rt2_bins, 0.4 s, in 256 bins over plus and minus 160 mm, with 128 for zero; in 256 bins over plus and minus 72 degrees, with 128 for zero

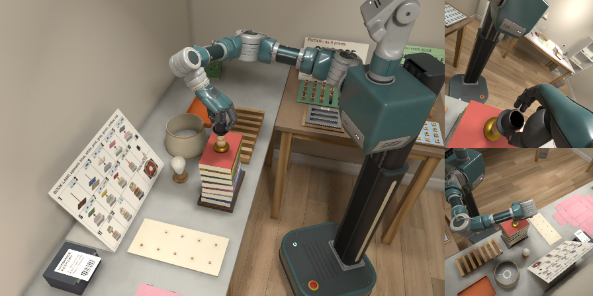R 496 -117 340, -1 1 -100, -73 69 1, 41, tips 15 19 124, 24 75 125, 6 75 125, -10 40 66, -21 40 59. Base. Camera 690 728 1054, -16 -70 -69, -97 24 -1

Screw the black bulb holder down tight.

0 128 127 129 128 128 129 152 128 130 128 128 127 127 128 127 128 128 128 128 128 127 129 128 128 128
